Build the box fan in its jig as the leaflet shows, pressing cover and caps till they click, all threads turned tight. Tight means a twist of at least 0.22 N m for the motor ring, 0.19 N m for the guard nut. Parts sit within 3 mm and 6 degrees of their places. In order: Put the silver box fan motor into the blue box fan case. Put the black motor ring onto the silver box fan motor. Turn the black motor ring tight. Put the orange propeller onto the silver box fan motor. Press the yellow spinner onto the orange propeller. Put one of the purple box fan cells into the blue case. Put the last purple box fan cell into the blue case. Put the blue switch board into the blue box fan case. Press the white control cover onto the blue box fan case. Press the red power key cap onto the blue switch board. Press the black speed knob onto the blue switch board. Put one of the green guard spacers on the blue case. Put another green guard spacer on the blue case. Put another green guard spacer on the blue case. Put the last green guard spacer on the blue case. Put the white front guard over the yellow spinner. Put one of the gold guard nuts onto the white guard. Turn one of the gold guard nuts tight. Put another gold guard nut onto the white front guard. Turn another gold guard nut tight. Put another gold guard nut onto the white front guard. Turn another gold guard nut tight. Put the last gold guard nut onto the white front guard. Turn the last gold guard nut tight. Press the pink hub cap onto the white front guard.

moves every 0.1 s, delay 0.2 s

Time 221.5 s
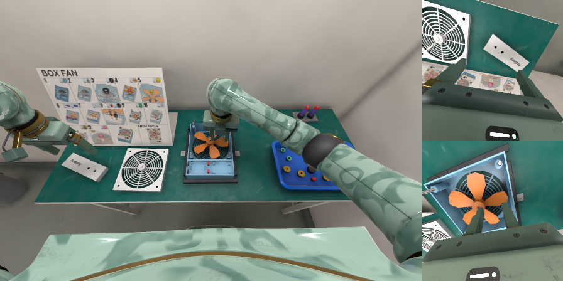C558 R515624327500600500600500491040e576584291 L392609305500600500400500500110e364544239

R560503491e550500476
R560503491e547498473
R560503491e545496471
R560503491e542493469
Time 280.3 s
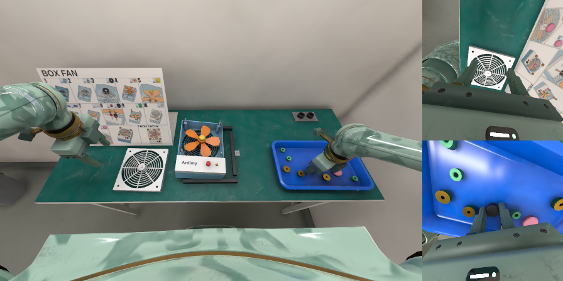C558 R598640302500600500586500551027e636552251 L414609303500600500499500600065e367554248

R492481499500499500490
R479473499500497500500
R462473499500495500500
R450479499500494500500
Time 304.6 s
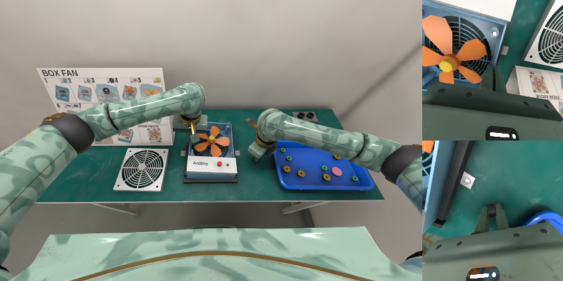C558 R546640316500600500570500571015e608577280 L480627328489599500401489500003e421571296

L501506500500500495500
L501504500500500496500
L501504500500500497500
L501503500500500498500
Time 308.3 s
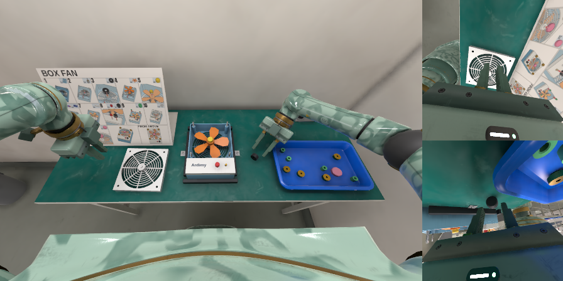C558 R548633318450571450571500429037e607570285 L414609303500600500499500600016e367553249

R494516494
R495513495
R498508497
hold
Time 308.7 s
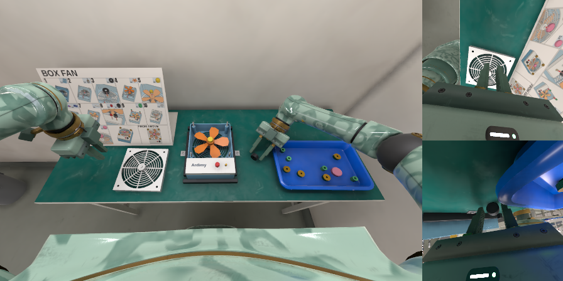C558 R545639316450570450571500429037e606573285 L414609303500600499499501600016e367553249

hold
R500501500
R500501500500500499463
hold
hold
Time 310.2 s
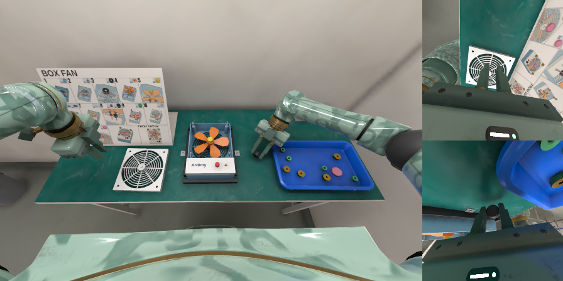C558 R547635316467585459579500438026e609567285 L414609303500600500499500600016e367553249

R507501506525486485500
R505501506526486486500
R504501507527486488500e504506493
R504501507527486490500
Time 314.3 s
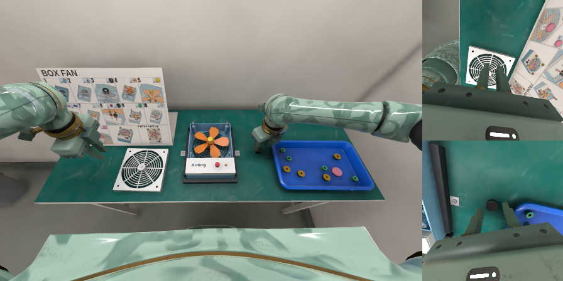C558 R551634324500600500590500543042e610557289 L414609303500600500499500600016e367553249

R499515498499500500500
R499516498
R500512499
R500506499
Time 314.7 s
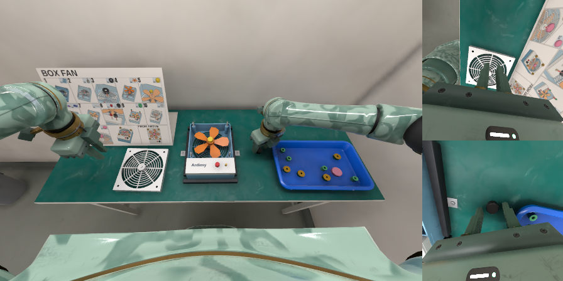C558 R551639324500600499590500543042e609560289 L414609303500600499499501600016e367553249

R500502499
hold
hold
R500499500
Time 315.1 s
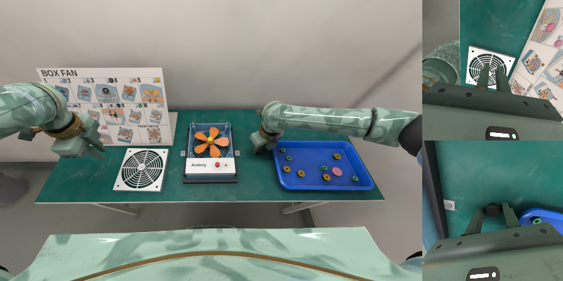C558 R551641324500600499590500543042e609561289 L414609303500600500499500600016e367553249

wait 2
R500499500500500500460
R500499500500500500460
R500500500500500500460
hold
R500498499
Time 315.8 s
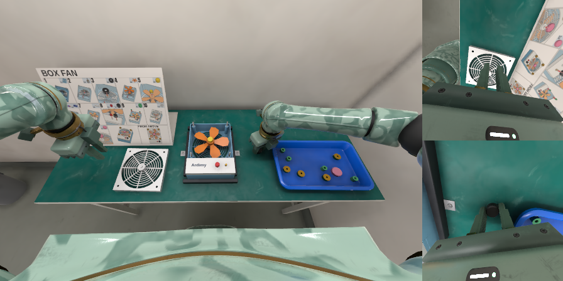C558 R551641324500600499590500543026e609561289 L414609303500600500499500600016e367553249

R497486497500499500500e502490502
R492472495500498500500e502483504
R480465487500495500500e497482508
R467464478500491500500
R459469473499488500500
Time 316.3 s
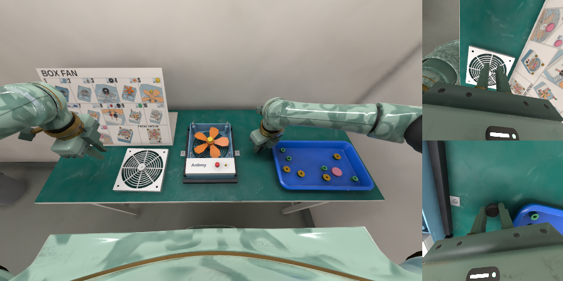C558 R548633322500600500589500545026e609555291 L414609303500600500499500600016e367553249

R454475470499487500500
R454481470499488500500
R455483471500488500500
R462486475500490501500
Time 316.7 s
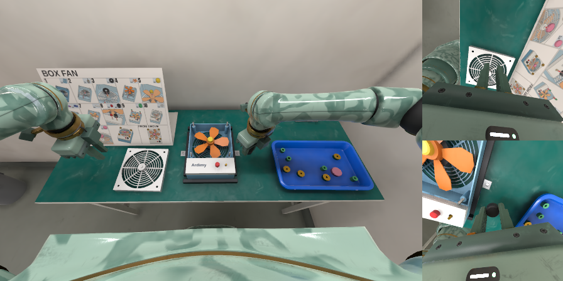C558 R530621311500600500580500560026e597551300 L414610303500600499499501600016e367553249

R471491480499492501500
R483499489499495500500
R493506495500498500500
hold
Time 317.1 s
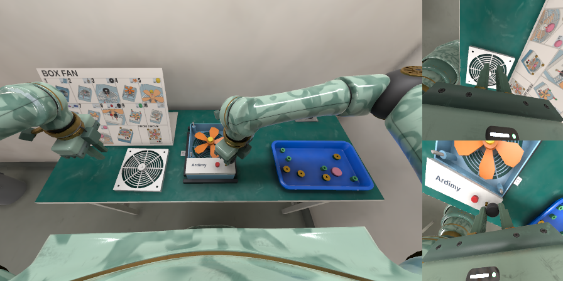C558 R515616301500600499571500570026e585549305 L414610303500600500499500600016e367553249

hold
hold
R500500500
hold
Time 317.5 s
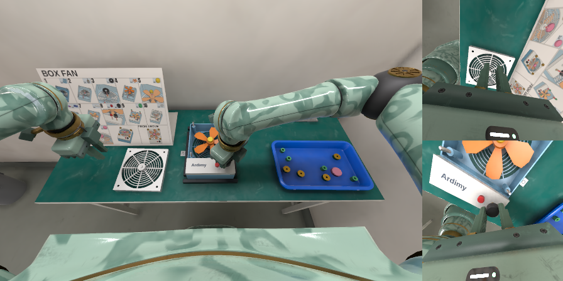C558 R514618300500600499571500571026e585550305 L414610303500600500499500600016e367553249

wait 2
R500502500500500501500
R501505501
R501508501501500501500
R500510500
R500510499
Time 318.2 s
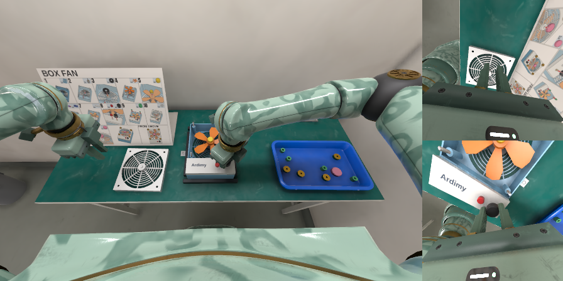C558 R514619301499600499571501571026e586552304 L414610303500600500499500600016e367553249

R500508500
R500508499
R500510500
R501513500
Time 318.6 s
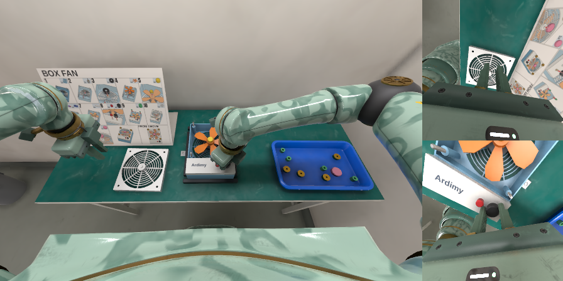C558 R514622301499600500571501571026e586554304 L414609303500600500499500600016e367553249

R501515500
R501515500
hold
hold
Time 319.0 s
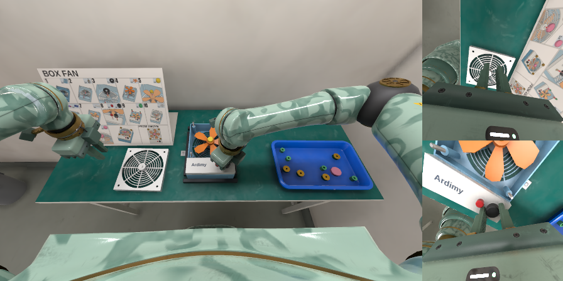C558 R514624301498600501570500571027e586555304 L414610304500600500499500600016e367553249

R501508500
R501503500
R501498500
R501495500
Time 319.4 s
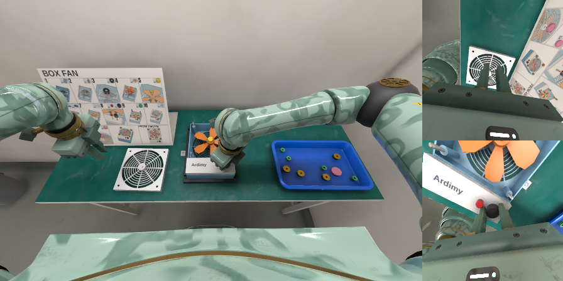C558 R514623301499600501570500571026e586554304 L414610303500600499499501600016e367553249

R501494499
hold
hold
R500501500
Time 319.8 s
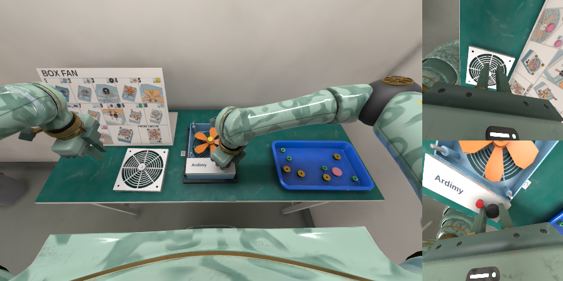C558 R514622301498600500571501571026e586554304 L414609303500600500499500600016e367553249

R500503500
hold
hold
hold
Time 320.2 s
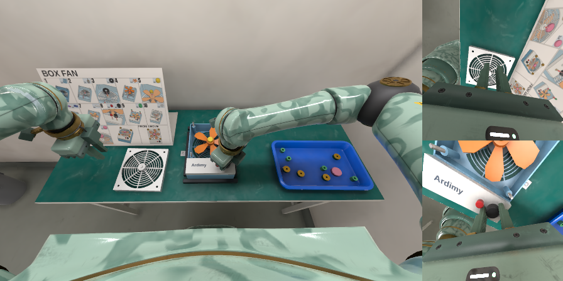C558 R514623301499600500571501571026e586554304 L414609303500600500499500600016e367553249

R501500500500500500510
R500500500500500500509
hold
R500500499
hold
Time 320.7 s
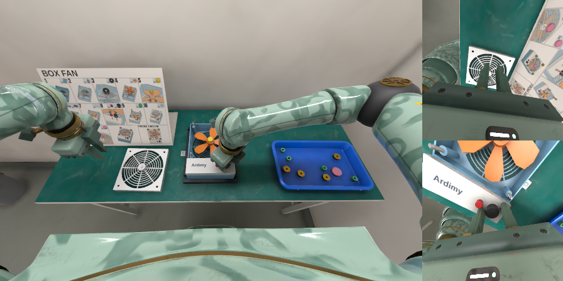C558 R514623301498600500571501571035e586554304 L414609303500600500499500600016e367553249

hold
R500496500
R500490500
R505485500
R513482501
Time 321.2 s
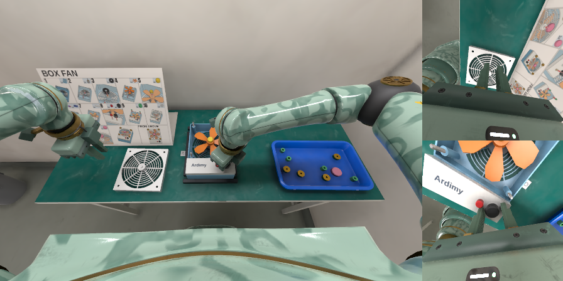C558 R514621301499600500571501571035e586553304 L414609303500600499499501600016e367553249

R526487505
R543497509e543499481
R555505511
R559509511500500499500
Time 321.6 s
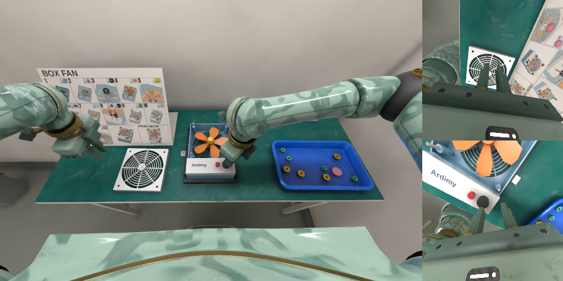C558 R525616303498600500571501571035e598549300 L414610303500600499499501600016e367553249

R559511511
R558511511
R559511511
R558511511500500499500
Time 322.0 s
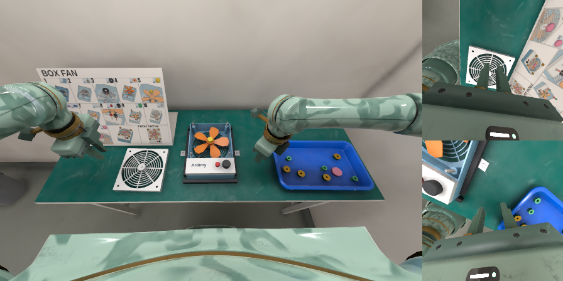C558 R551621308499600500570501571035e618550284 L414609303500600500499500600016e367553249

R554511511
R546512509
R534515506
R517517503
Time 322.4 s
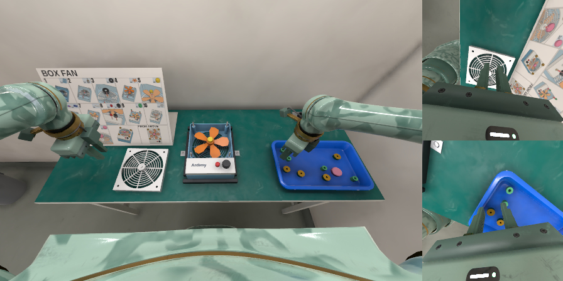C558 R574626313499600500571501571035e629549270 L414609303500600500499500600016e367553249

R505514501
hold
hold
hold
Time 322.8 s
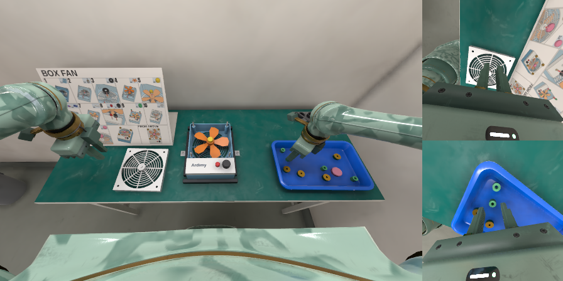C558 R579631314499600500570501571035e629550268 L414609303500600499499501600016e367553249

hold
hold
R500509500
R500519499
R500520499
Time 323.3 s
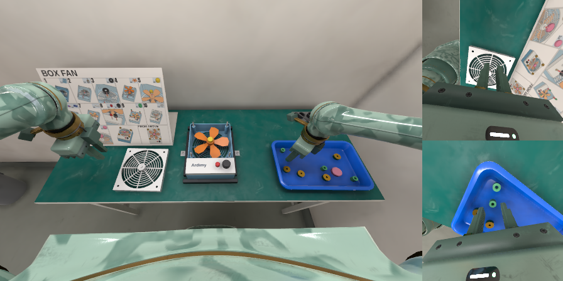C558 R579633314500600500570500571035e629551269 L414609303500600500499500600016e367553249

R500515500
R500509500
hold
hold
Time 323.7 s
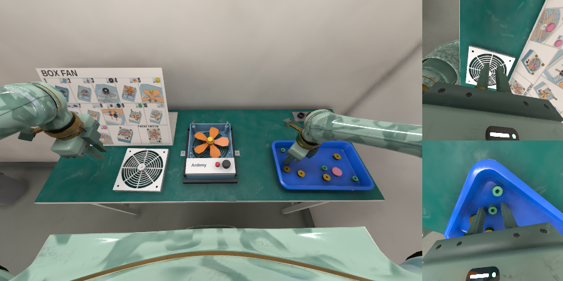C558 R579640314500600500571500571035e628554270 L414609303500600500499500600016e367553249

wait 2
R500499499500500499465
hold
R500500500500500500500
R500500500
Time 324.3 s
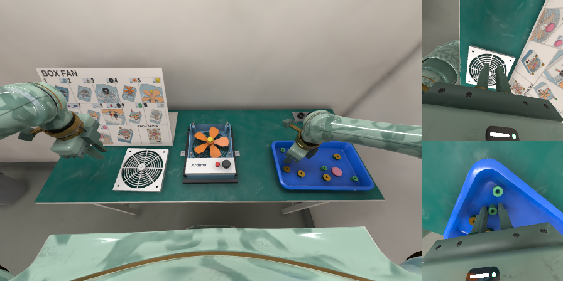C558 R579640313500600500570500571016e627554270 L414609303500600500499500600016e367553249

R498492500
R494479502
R481470507
R464469512
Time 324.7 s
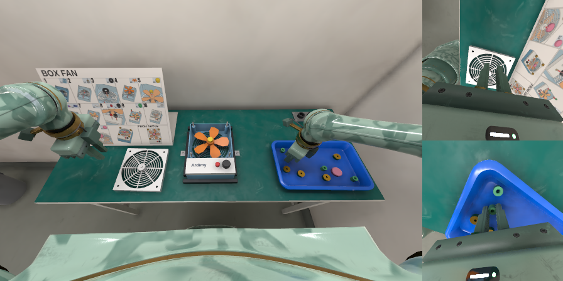C558 R577636314500600500571500571016e628553270 L414609303500600499499501600016e367553249

R452475516
R446483518e467498541
R444489519e461498541
R443491519
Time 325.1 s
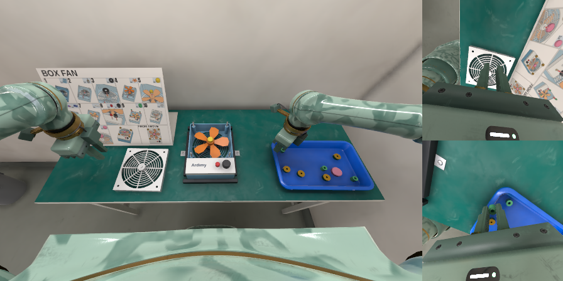C558 R558625320500600500571500571016e618551284 L414609303500600499499501600016e367553249

R442492519
R443492519
R443493519
R443492519501500501500
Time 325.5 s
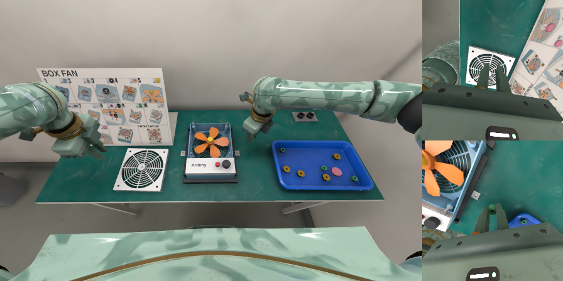C558 R534622329501600499571500571016e597551300 L414610303500600499499501600016e367553249

R444492519
R443492520
R444493520
R444493519501500501500
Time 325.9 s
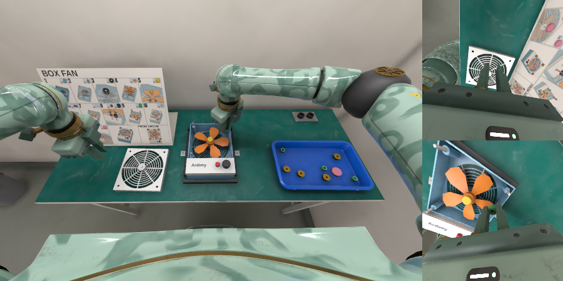C558 R508619338500600499571500571016e573551308 L414609303500600499499501600016e367553249

R450493517
R459495514
R472500510
R487506505
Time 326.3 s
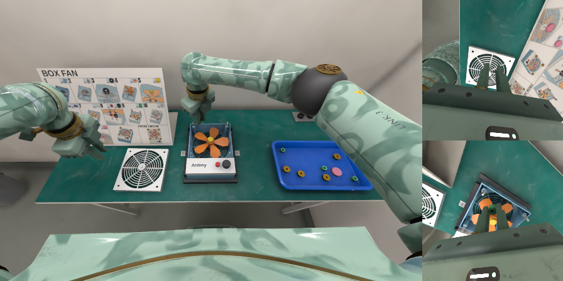C558 R487616345500600499571501571016e547550307 L414610303500600499499501600016e367553249

R496507503
hold
hold
hold
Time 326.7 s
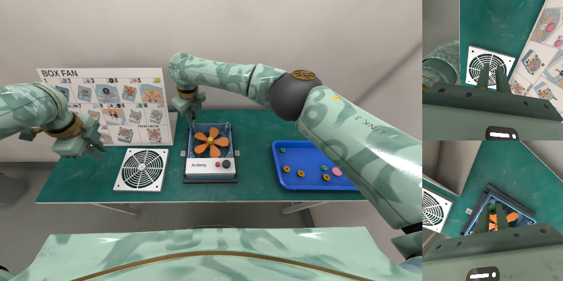C558 R483618346499600500571501571016e542552306 L414610303500600500499500600016e367553249

hold
hold
hold
R500500499
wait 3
R500501499
R500503498
R500506498
R500509499
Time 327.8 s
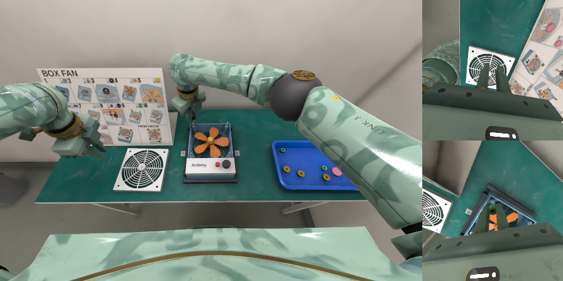C558 R483619346499600500571501571016e542552306 L414610303500600499499501600016e367553249

R500511500
R500513500
R500514500500500499500
R500513499
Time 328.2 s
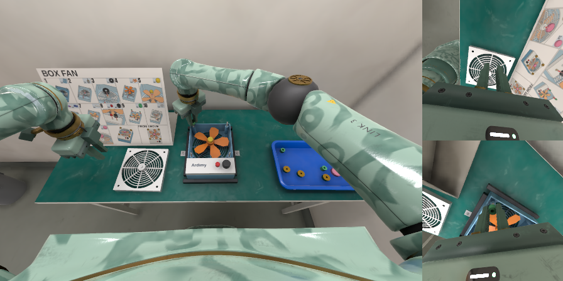C558 R483623346499600500571501571016e541555305 L414610303500600499499501600016e367553249

R500508499500500500500
hold
hold
R500502500500500500516
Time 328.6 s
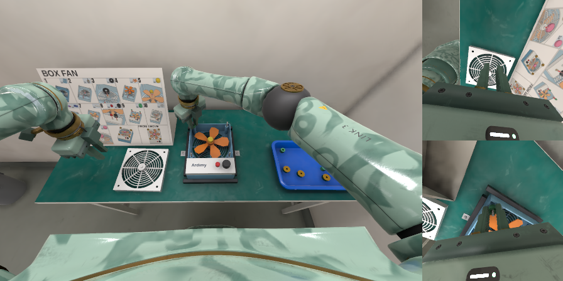C558 R482627346500600500571500571016e539557304 L414609303500600500499500600016e367553249

hold
hold
hold
R501496499
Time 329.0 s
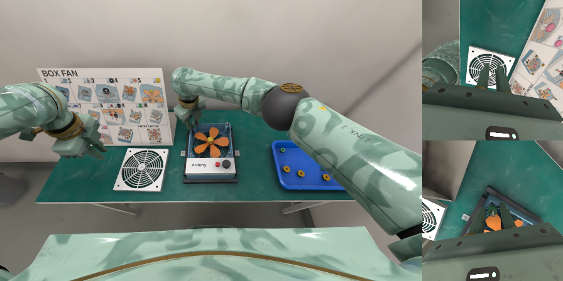C558 R483628346500600499571500571032e539557303 L414610303500600499499501600016e367553249

R505484498
R511473496
R527476491500501500500
R544486485500502500500e558487511
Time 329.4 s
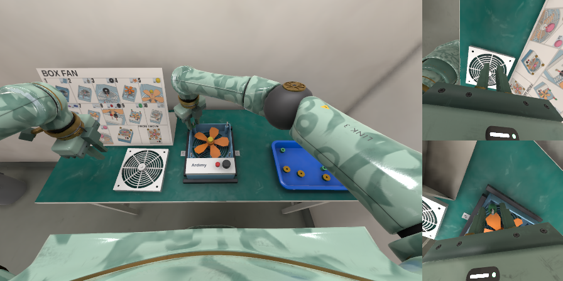C558 R484623345500600500571500571032e544554306 L414610303500600499499501600016e367553249

R556496481499502500500
R561502480499502500500
R562505479499503500500
R563505478
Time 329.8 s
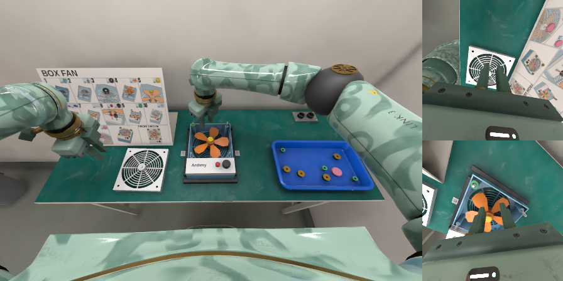C558 R503618339500600500572500569032e571551308 L414609303500600499499501600016e367553249

R562505479499502499500
R561506479499503499500
R562506479499503500500
R562506479499502500500
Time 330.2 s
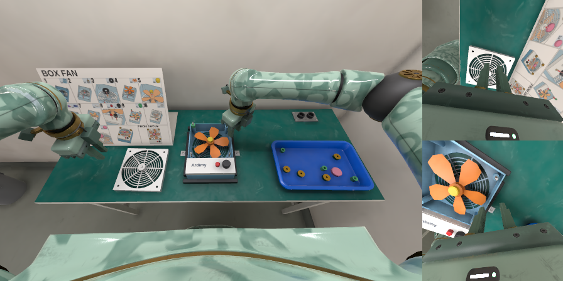C558 R530621330500600501575500566032e597550300 L414609303500600500499500600016e367553249

R563506479499502499500
R562505478499503499500
R562505478
R562505479500502500500
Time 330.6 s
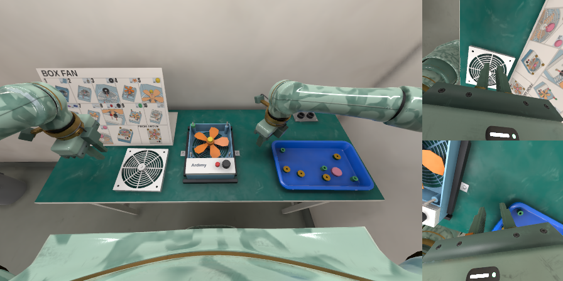C558 R556623322500600500577500564032e619549283 L414609303500600500499500600016e367553249

R562506479500503500500
R560506480500503499500
R560505480500502499500
R558505481500502500500
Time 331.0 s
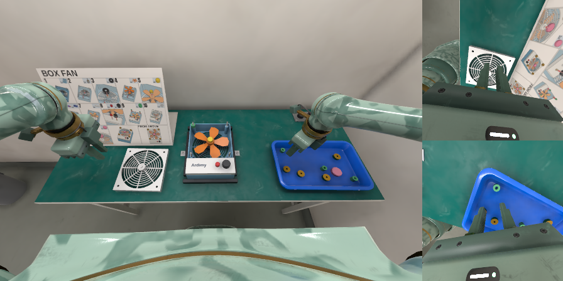C558 R583626313499600500580500560032e633546262 L414609303500600500499500600016e367553249

R551505483500502500500
R539505487
R522508492500501499500
R509511497
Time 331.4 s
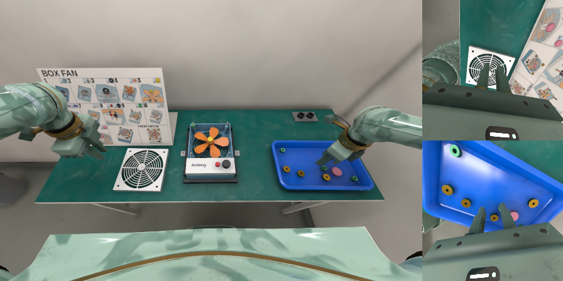C558 R606628305499600500581500558032e638542246 L414609303500600500499500600016e367553249

R502508499
hold
hold
hold
